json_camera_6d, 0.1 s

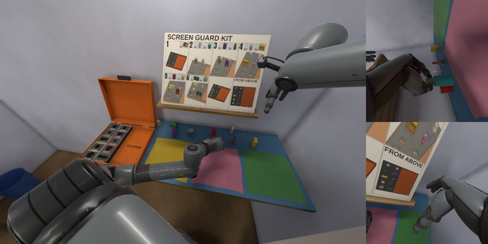R 328 -75 461, 0 74 67, 57 -55 61, 96, tips 17 -13 122, 29 106 123, 6 107 125, -18 107 121. L 172 104 672, 15 -20 97, -98 10 17, 4, tips 16 -31 124, 25 -59 125, 6 -45 63, -13 -42 57. Base. Head 35 42. Camera 630, 0 -74 -67
{"right": {"position": [0.328, -0.075, 0.461], "rotation": [-0.819, -0.384, 0.426, 0.573, -0.548, 0.609], "gripper": 0.096, "thumb": [0.017, -0.013, 0.122], "index": [0.029, 0.106, 0.123], "middle": [0.006, 0.107, 0.125], "ring": [-0.018, 0.107, 0.121]}, "left": {"position": [0.172, 0.104, 0.672], "rotation": [0.132, 0.974, 0.182, -0.980, 0.100, 0.175], "gripper": 0.004, "thumb": [0.016, -0.031, 0.124], "index": [0.025, -0.059, 0.125], "middle": [0.006, -0.045, 0.063], "ring": [-0.013, -0.042, 0.057]}, "base": [0.000, 0.000, 0.000], "head": [0.610, 0.733]}

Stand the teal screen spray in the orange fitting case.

{"right": {"position": [0.328, -0.075, 0.462], "rotation": [-0.819, -0.384, 0.426, 0.573, -0.549, 0.609], "gripper": 0.096, "thumb": [0.017, -0.013, 0.122], "index": [0.029, 0.106, 0.124], "middle": [0.006, 0.107, 0.125], "ring": [-0.018, 0.107, 0.121]}, "left": {"position": [0.129, 0.100, 0.666], "rotation": [0.145, 0.972, 0.184, -0.981, 0.117, 0.156], "gripper": 0.000, "thumb": [0.018, -0.042, 0.121], "index": [0.024, -0.048, 0.121], "middle": [0.006, -0.045, 0.063], "ring": [-0.013, -0.041, 0.057]}, "base": [0.000, 0.000, 0.000], "head": [0.610, 0.733]}
